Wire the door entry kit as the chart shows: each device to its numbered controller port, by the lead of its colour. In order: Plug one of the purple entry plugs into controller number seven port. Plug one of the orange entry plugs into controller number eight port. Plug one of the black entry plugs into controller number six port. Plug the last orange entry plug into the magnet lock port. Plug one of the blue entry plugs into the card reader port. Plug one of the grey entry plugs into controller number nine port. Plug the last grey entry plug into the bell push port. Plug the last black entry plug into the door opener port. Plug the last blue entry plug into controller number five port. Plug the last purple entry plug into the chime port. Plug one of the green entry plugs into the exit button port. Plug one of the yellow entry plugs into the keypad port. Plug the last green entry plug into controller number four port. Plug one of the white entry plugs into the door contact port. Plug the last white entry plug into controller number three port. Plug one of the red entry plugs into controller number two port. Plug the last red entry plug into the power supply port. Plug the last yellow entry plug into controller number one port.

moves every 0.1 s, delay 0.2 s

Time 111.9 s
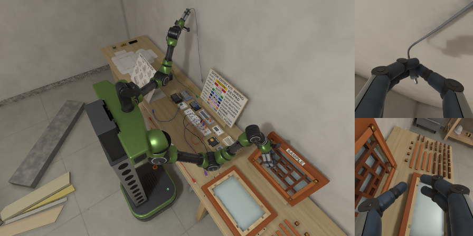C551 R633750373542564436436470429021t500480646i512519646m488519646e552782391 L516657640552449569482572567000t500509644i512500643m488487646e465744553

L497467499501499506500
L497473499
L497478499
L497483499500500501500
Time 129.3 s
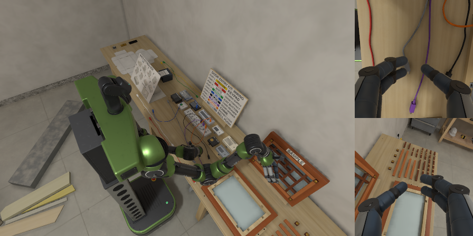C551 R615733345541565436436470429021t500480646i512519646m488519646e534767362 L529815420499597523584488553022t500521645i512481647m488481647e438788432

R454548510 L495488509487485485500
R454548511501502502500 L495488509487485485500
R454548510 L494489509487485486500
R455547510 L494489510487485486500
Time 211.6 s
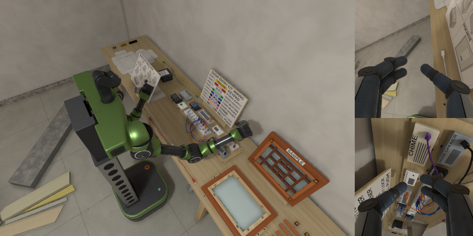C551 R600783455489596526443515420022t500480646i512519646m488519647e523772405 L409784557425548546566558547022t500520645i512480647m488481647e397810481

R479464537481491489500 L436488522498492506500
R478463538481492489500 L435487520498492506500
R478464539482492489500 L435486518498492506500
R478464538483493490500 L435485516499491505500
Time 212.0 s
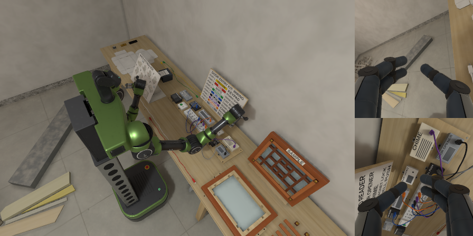C551 R594772467501600504452504412022t500480646i512519646m488519647e522765419 L388780564418543537557564551022t500520645i512480647m488481647e396809485

R480466535485494491500 L435483514500491505500
R482469531488495492500 L435481511500492504500
R485473526491496494500 L435479508501492504500
R487477521493497496500 L436476506502492504500
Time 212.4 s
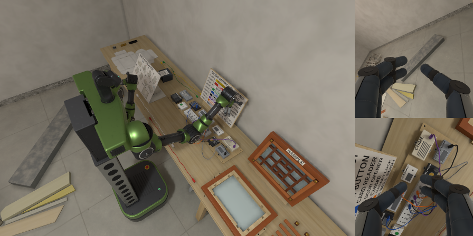C551 R588760480513598485459492409022t500480646i512519646m488519647e518757433 L366775570412539528548568555022t500520645i512480647m488481647e395808492

R491484515496498497500 L437475505503492505500
R494490508 L437474506503493505500
L437476509502493505500
R499498499 L437478512501493506500
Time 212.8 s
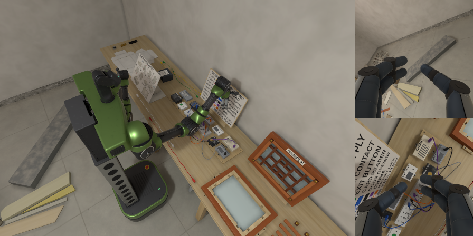C551 R584753487518596478462487409022t500480646i512519646m488519647e516752439 L345768572409535521540569560022t500520645i512480647m488481647e390806501

R500499498500500500500 L439482514501494505500
L443485515500495505500
L449487514500496504500
L455489512500497503500
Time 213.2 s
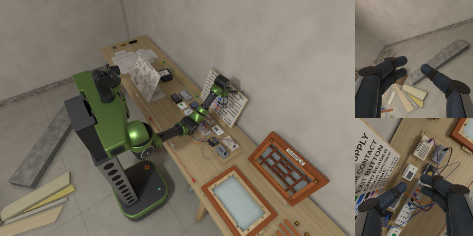C551 R584753487518596478462486409022t500480646i512519646m488519647e516751439 L324761576405529514531570564022t500520645i512480647m488481647e382803511

L462491510500498503500
L468492508
L477494506500499502500
hold
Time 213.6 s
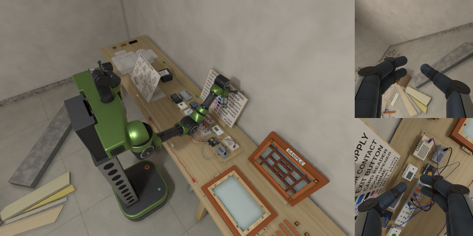C551 R584753487518596478462486409022t500480646i512519646m488519647e516751439 L309758581404526510526572564022t500520645i512480647m488481647e375799516

hold
hold
hold
R499499499
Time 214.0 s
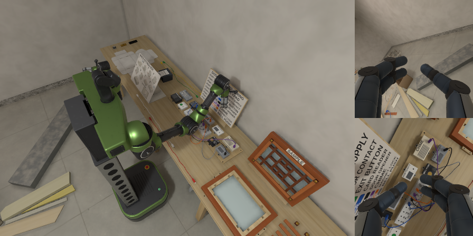C551 R584753487518596478462486409022t500480646i512519646m488519647e516751439 L305757582404525509525572565022t500520645i512480647m488481647e374798517

hold
R499499498 L500499498
L500499497
hold
hold
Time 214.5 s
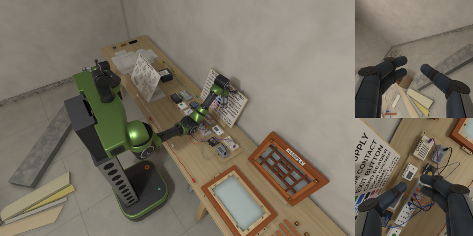C551 R583753487518596478462486409022t500480646i512519646m488519647e516751439 L305757582404525509525572565022t500520645i512480647m488481647e374798517

hold
hold
B500502500
B500507500
B500515500
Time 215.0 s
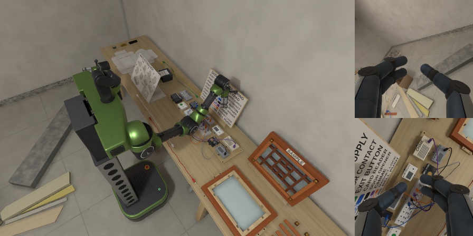C551 R583753487518596478462486409022t500480646i512519646m488519647e516752439 L305757582403525509525572565022t500520645i512480647m488481647e374799517

B500523500
B500531500
B500538500
B500544500
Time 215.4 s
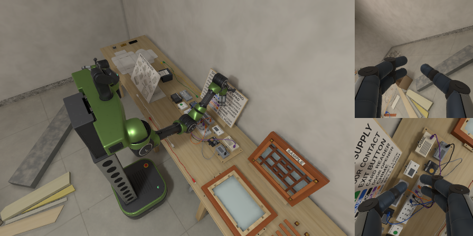C551 R579753495518596478462487409022t500480646i512519646m488519647e511752447 L300756589403524509525572565022t500520645i512480647m488481647e369799525

B500549500
B501554500
B501557500
B500559500
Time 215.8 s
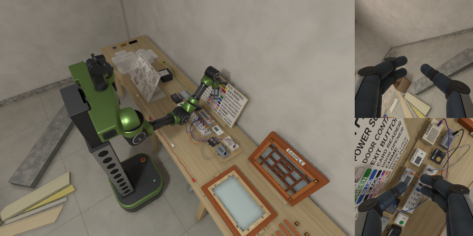C551 R567753513518596478462486409022t500480646i512519646m488519647e500752465 L288756608403525509525572565022t500520645i512480647m488481647e358799543

B500561500
B500561500
B500560500
B500559500
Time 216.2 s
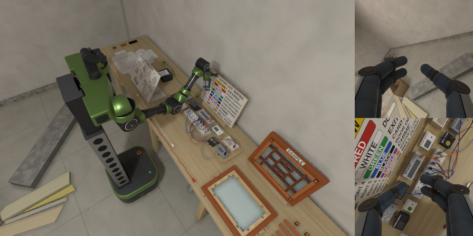C551 R553752536518596478462486409022t500480646i512519646m488519647e486751488 L274757631404525509525572565022t500520645i512480647m488481647e343799566

B501556500
B501552500
B500547500
B500542500
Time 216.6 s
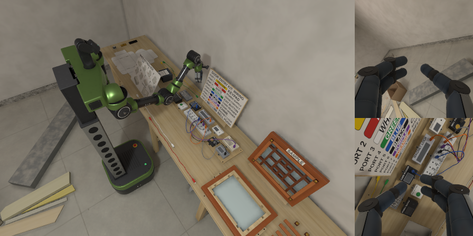C551 R540752557519596478462486409022t500480646i512519646m488519647e473752509 L261757652404525509525572565022t500520645i512480647m488481647e330799587

B500535500
B500528500
B500521500
B500513500
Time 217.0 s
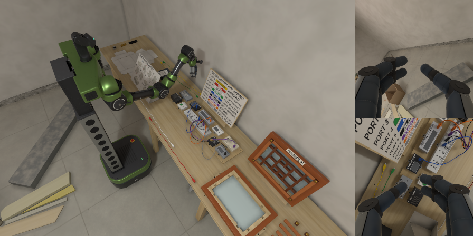C551 R531752571519596478462486409022t500480646i512519646m488519647e464752522 L252757666404525509525572565022t500520645i512480647m488481647e322799600

hold
hold
hold
hold
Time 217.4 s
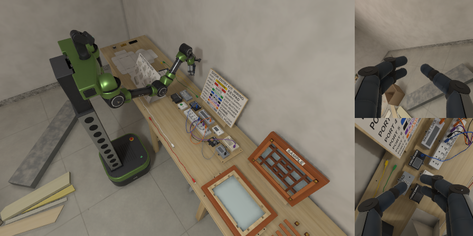C551 R530753573518596478462486409022t500480646i512519646m488519647e462752525 L251757668403525509525572565022t500520645i512480647m488481647e320799603

hold
hold
hold
hold
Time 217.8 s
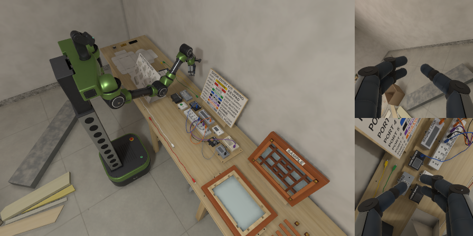C551 R529753573518596478462486409022t500480646i512519646m488519647e462752525 L251757668404525509525572565022t500520645i512480647m488481647e320799603

hold
R500501498 L500500498
R499505499e500504501 L499505499e501505501
R499511499e500511501 L499512499e500512501
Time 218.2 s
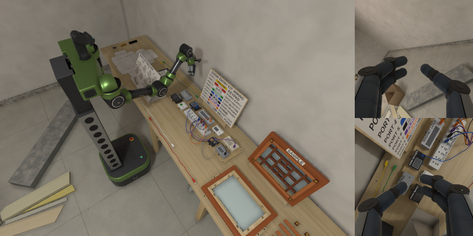C551 R530753573518596478462486409022t500480646i512519646m488519647e462752525 L251757668403525509525572565022t500520645i512480647m488481647e320799603

R499518499e500518501 L499519499e500519501
R500525499e500524500 L500524498e501524500
R500530498e499529499 L500530498e502528497
R500532498e499530499 L500531498e502529497
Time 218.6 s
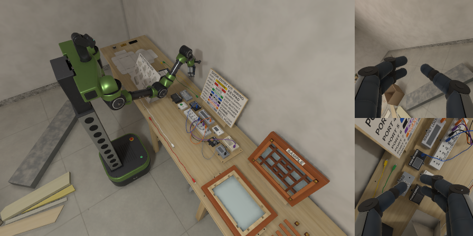C551 R529758573518596478462486409022t500480646i512519646m488519647e462757525 L251763668404525509525572565022t500520645i512480647m488481647e320804603

R499529498e500528500 L500529499e502528498
R499527498e500526500 L500527499e501527500
R499526499e500526500 L500526499e501527500
R499527499e500526500 L499527498e501527500
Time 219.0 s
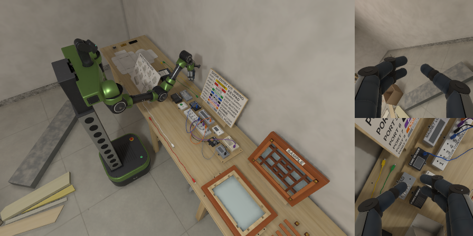C551 R529768573518596478462486409022t500480646i512519646m488519647e462767525 L251773668403525509525572565022t500520645i512480647m488481647e321814602

R500526499e500525501 L499525498e500526501
R500526498e500525500 L499525498e500526501
R500525498e500525500 L500525498e500526501
R500525498e500526500 L500525499e501527501
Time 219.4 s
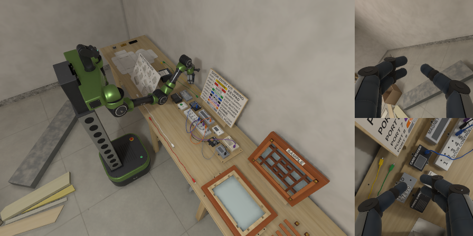C551 R529778573518596478462486409022t500480646i512519646m488519647e462776525 L251782668404525509525572565022t500520645i512480647m488481647e321822602

R499526498e500526500 L500526499e501527500
R499525499e500525500 L500525499e500526501
R499525499e500525501 L500525498e500526501
R500525499e500525501 L500525498e500527501
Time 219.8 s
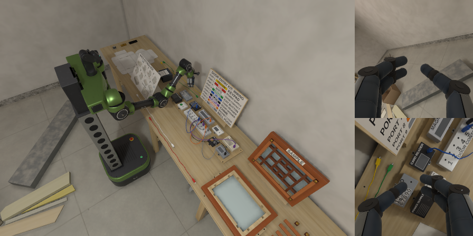C551 R529786573518596478462486409022t500480646i512519646m488519647e462785525 L251791668403525509525572565022t500520645i512480647m488481647e321831602

R500525498e501525501 L499525498e500527502
R500522498e501524501 L499522499e499525504
R500516498e501519501 L499516499e499520505
R499509499 L500509499e499512504
